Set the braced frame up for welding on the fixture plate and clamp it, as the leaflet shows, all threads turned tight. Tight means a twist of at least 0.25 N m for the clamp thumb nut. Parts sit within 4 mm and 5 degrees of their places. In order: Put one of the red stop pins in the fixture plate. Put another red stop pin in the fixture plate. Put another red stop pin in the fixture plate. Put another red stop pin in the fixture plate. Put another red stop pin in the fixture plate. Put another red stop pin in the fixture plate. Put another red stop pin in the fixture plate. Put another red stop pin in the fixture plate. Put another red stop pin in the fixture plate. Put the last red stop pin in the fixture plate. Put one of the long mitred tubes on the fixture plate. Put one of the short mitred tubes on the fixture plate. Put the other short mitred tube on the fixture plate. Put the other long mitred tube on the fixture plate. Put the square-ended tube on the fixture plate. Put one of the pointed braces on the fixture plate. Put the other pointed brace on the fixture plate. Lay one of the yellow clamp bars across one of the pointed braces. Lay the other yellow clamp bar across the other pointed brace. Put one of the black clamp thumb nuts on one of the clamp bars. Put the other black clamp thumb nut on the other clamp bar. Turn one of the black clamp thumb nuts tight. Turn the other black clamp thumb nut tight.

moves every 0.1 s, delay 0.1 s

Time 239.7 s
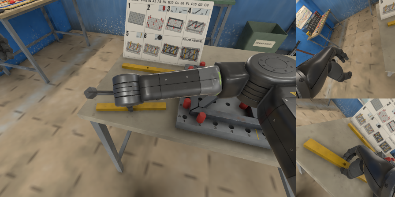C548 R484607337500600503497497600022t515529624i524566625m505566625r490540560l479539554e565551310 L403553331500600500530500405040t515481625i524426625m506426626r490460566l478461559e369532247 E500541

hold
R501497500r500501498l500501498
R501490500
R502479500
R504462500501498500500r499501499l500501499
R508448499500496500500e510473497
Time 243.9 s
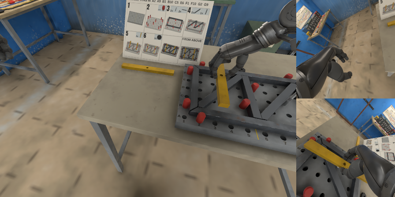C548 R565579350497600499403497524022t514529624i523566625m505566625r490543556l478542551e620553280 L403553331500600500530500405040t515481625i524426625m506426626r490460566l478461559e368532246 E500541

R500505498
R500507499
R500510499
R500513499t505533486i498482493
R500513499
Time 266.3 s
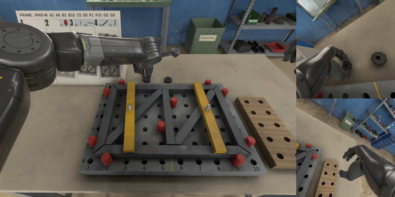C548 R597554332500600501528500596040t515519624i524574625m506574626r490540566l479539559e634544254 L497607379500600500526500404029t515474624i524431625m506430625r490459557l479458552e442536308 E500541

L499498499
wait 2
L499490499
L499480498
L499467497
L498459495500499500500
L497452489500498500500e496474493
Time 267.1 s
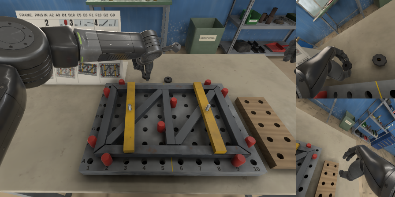C548 R597554332500600501528500596040t515519624i524574625m506574626r490540566l479539559e634544254 L497600378500600500526500404029t515475624i524431625m506430625r490458556l478458551e441533307 E500541

L496450482500496500500e495470490
L493453473500493500500e491468487
L491461465500491500500t502482495i498510498m500511496r500499500e489470486
L489471457500489500500t502479494i498511497m499512496
L488481450499487500500t502477493i498513497m499513495
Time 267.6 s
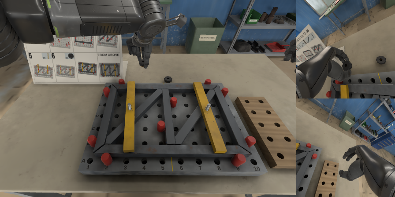C548 R597553331500600501528500596040t515519624i524574625m506574626r490540566l479539559e634544254 L495577368500600501535501406029t515474624i524431625m506430625r490458556l478458551e437518301 E500541

L488490447499486500500
L487496447499486500500i498512497e490483488
L487499446499486501500e493483488
L487500446499486501500e495485489
L488502448499486500500e496487490
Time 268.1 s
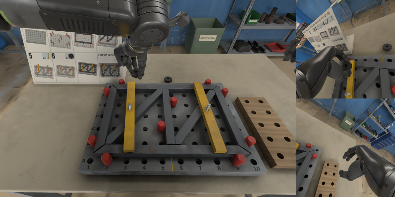C548 R597553332500600501528500596040t515519624i524574625m506574626r490540566l479539559e634544254 L490572342500600501556500417028t515475624i524432625m505431625r490457556l478458551e430508294 E500541

L488506452499487500500
L491511464499490500500
L494514477499494500500
L497511489499497500500
Lt501483496i499508498m501508498l500500499
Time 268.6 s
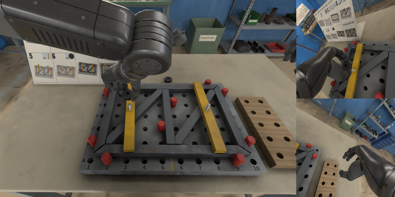C548 R597553332500600501528500596040t515519624i524574625m506574626r490540566l479539559e634544255 L485576323500600501570500429028t515475624i524432625m505431625r490457556l478458551e429504292 E500541

Lt501484496
hold
Lm500508497
L499501498
L500504498
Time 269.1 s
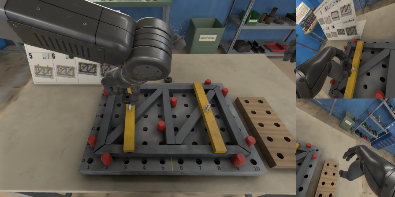C548 R597553332500600501528500596040t515519624i524574625m506574626r490540566l479539559e634544254 L485577322500600500571500429029t515475624i524432625m506431625r490457556l478458550e429505292 E500541

L501506498
L500506499
L499506499
L499507499
L499509499
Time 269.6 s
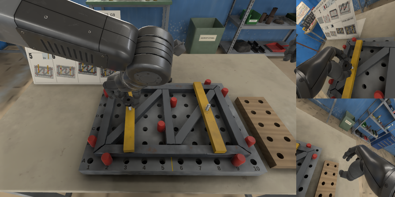C548 R597553332500600501528500596040t515519624i524574625m506574626r490540566l479539559e634544254 L486580321500600500571500429029t515475624i524432625m506431625r490457556l478458550e430506293 E500541

L499512499
L499510499
L499505499
hold
Lt501482495i498509498m500509497
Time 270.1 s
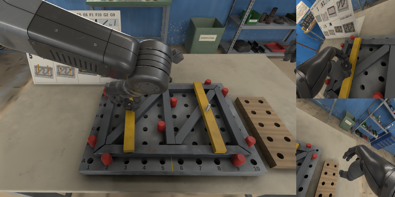C548 R597553332500600501528500596040t515519624i524574625m506574626r490540566l479539559e634544254 L486585321500600500571500429029t515475624i524432625m506431625r490457556l478458550e431508295 E500541

Lt501480494i498510497m500510496
R498499500t500497500i500503500m500503500 Lt502476493i498512497m500512496
R492501503500496500500t500496500i500504500m500504500
R484504508500492500500
R475508514500488500500
R467510519500484500500
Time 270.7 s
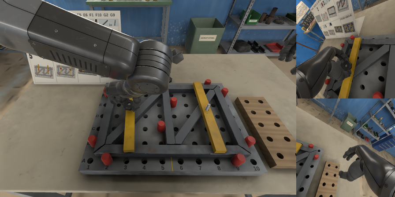C548 R595554333500600500523500597047t515516624i524578625m506578626r490540566l479539559e633544256 L486585321500600500571500429028t515474624i524432625m507431625r490457556l478458550e430508295 E500541

R463512522500482500500
R463512523500481500500
R463512523501481500500
R462512522501481500500
R463512522501481500500e486500524
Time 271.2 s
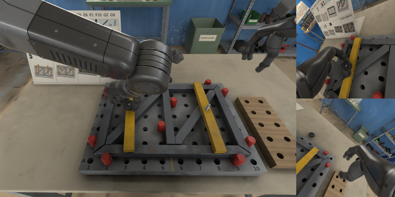C548 R577561345500600500492500600048t515516624i524578625m506578626r490540566l479539559e628544267 L486585321500600500571500429028t515475624i524432625m507431625r490457556l478458550e431508295 E500541

R463512522500481500500
R463512522500481500500
R462512522501481500500
R463513522501481500500
R463513522501482500500
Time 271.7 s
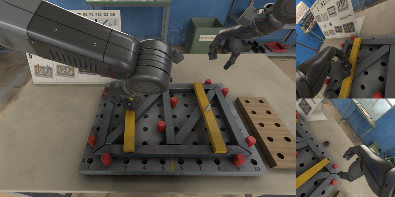C548 R559568356500600499459501591048t515516624i524578625m506578626r490540566l479539559e619545281 L486585321500600500571500429028t515475624i524432625m507431625r490457556l478458550e431508295 E500541

R462514522500481500500
R463515522500481500500
R463517522500481501500
R464520522501482501500e468508524
R466522520501483500500
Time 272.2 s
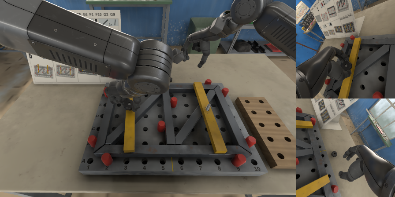C548 R540576367500600499432501573048t515516624i524578625m506578626r490540566l479539559e605549294 L486585321500600500571500429028t515475624i524432625m507431625r490457556l478458550e431508294 E500541

R469524518501485500500
R473527515501487500500 Lt501480494i498511497m499510496
R478529513501489500500 Lt502478493m499511496
R485528508501493500500 Lt502477493i498512497m499512496
R492524504500496500500
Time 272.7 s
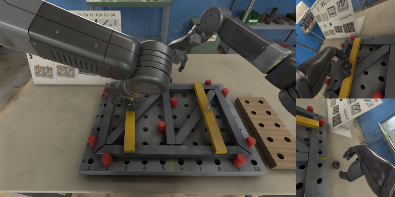C548 R525590377500600500415500553048t515516624i524578625m506578626r490540566l479539559e590556303 L486585321500600500571500429028t515475624i524432625m506431625r490457556l478458550e431508294 E500541

R497513501
R499504499
hold
hold
hold
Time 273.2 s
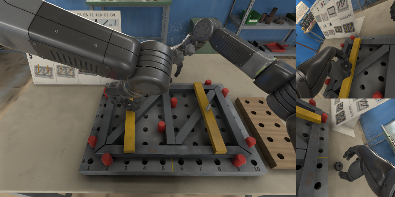C548 R523597378500600499413500550048t515516624i524578625m506578626r490540566l479539559e587559304 L486585321500600500571500429028t515475624i524432625m505431625r490457556l478458550e431508294 E500541

R499509499501500500500
R499519499t500504500i500497500m500497500
R499524499t500510500i500492500m500491500
R499520499t500513500i500488500m500487500
R499512499t500511500i500488500m500488500e500504500
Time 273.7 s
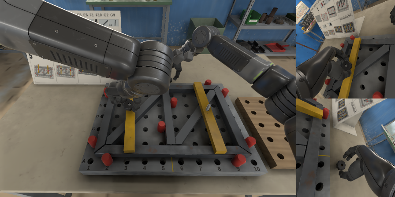C548 R523603378500600500413500550041t515519624i524575625m506575626r490540566l479539559e588563304 L486585321500600500571500429028t515475624i524432625m505431625r490457556l478458550e431508294 E500541

R499504499t501501500i500501500m500500499
Rt501511497i499498499m500498498r500500498l500501498
Rt502521493i498494497m500493495r500500497l501500497
Rt502524492i498490497m500490496l501500497
Rt502524493i498486497m500487496r500500497l501501497
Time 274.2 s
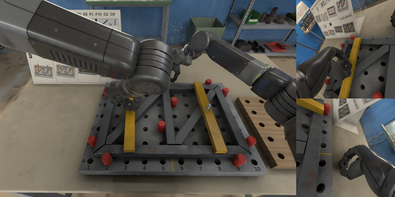C548 R523606378500600500413500550029t515525624i524570625m506569625r490540564l479539558e588563303 L486585321500600500571500429028t515475624i524432625m505431625r490457556l478458550e431508294 E500541

Rt502523493r500500497l501500498
Rl500500498
Rr500500497l500500498
Lt501477493i498513496m501511496
Rr500501497l500501498
R500495499
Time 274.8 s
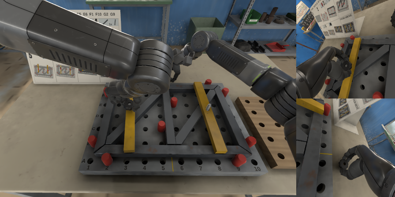C548 R523606378500600500413500550028t515526624i524569625m506568625r490540559l479540553e588563303 L486585321500600500571500429028t515475624i524432625m506431625r490457556l478458550e431508294 E500541

R500487499
R500474498r499501499l500501499
R500461496500498500500
R502452491500495500500
R504450486500492500500r500501499l500501499
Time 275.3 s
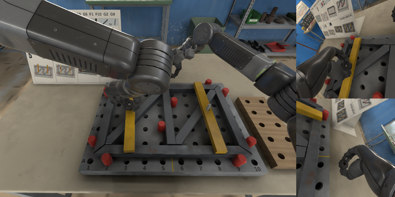C548 R524597377500600500413500549028t515526624i524569625m506568625r490542557l478541552e588559304 L486585321500600500571500429028t515475624i524432625m507431625r490457556l478458550e431508294 E500541

R507453479500488500500e508478497
R510459473500484499500
R512469469500482499500
R512478468500481500500
R513485468500481500500
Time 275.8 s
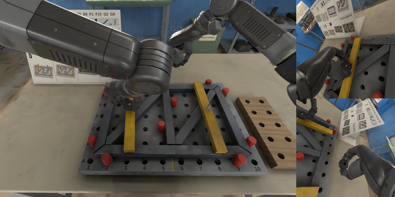C548 R528576367500600501404500529028t515526624i524569625m506568625r490542556l478542551e593550302 L486585321500600500571500429028t515475624i524432625m507431625r490457556l478458550e431508294 E500541

R513491469499481500500
R512495468499481500500
R512498468499481500500
R512499467499480500500e512503492
R512499468499481500500e511501493
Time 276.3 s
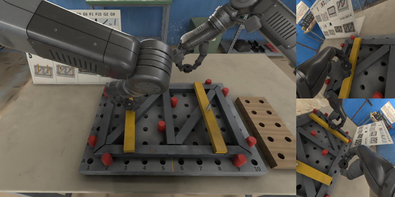C548 R535572351500600501400500496028t515526624i524569625m506568625r490542556l478542551e601552298 L486585321500600500571500429028t515475624i524432625m507431625r490457556l478458550e431508294 E500541

R512499469500481499500
R512500469500481499500
R512500468499481500500t501524492m500489496r500501500
R512500468499481500500
R512501469499481500500
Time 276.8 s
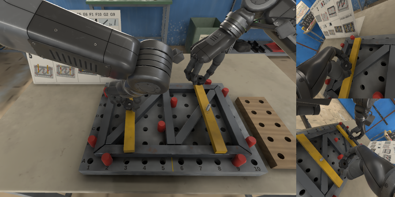C548 R542572336500600501407501463028t515526624i524569625m506568625r490542556l478542551e607554293 L486585321500600500571500429028t515475624i524432625m507431625r490457556l478458550e431508294 E500541

R512503469499481500500
R510508473499484500500
R507512480500488499500e508505492
R503512488500493499500
R501506494
